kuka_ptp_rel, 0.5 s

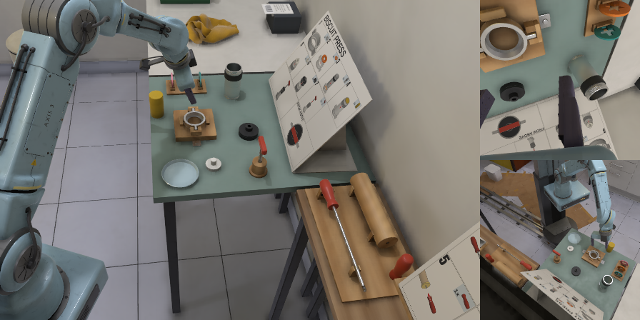R joints 1 42 -12 85 7 33 30, 714 -103 956, 42 -8 -91, 78 54 31, 72. Torso joints 505. Base. Camera -205 -443 1690, 67 11 -74, 26 -96 8

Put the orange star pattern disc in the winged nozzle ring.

PTP_REL {A1 -10.81, A2 16.72, A3 -11.72, A4 -24.82, A5 -1.38, A6 8.58, A7 18.72}
